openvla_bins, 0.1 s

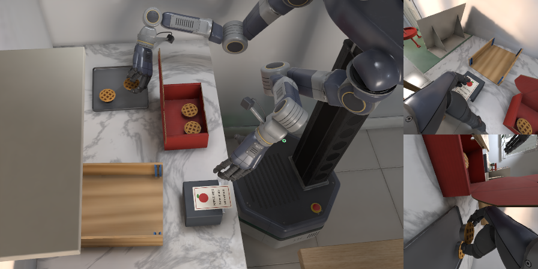R -243 -179 1583, -62 60 51, 37 79 -48, 48, tips 15 15 124, 23 77 125, 6 79 125, -10 41 60, -21 40 54. L 74 56 1285, -39 10 91, 48 -83 29, 96, tips 15 12 123, 21 -106 124, 4 -106 125, -13 -107 122, -28 -104 102. Base. Camera 1321, 6 -54 -84

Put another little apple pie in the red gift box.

128 128 127 128 128 128 87 128 128 128 128 128 128 128 128 128 128 128 128 128 128 128 128 128 128 128 128 128 255 128 128 128 128 128 128 128 128 128 128 128 128 128 128 128 128 128 128
